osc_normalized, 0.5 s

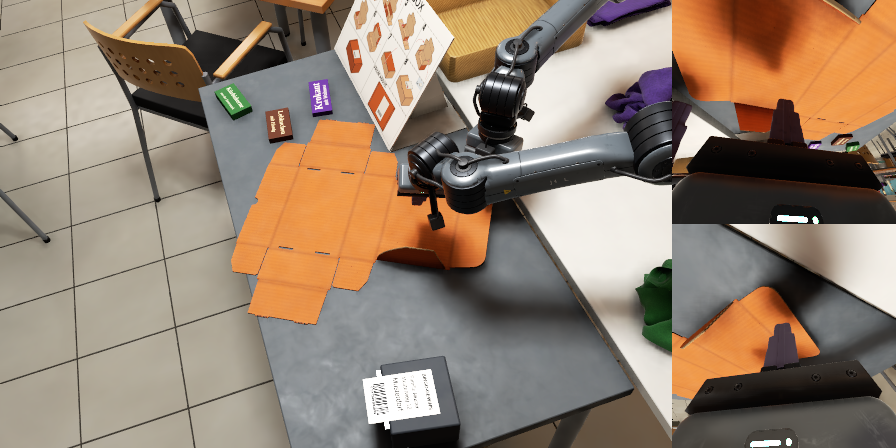R 340 8 80, 10 16 -98, -72 69 4, 0. L 482 20 94, 7 -39 -92, 98 -14 14, 0. Base. Camera 618 807 1052, 2 -62 -79, -99 11 -11

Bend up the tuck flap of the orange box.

[-0.141, 0.209, -0.035, 0.029, -0.041, 0.567, 1.00, -0.002, -0.053, -0.065, -0.084, -0.102, -0.347, 1.00, 0.000, 0.000, 0.000]
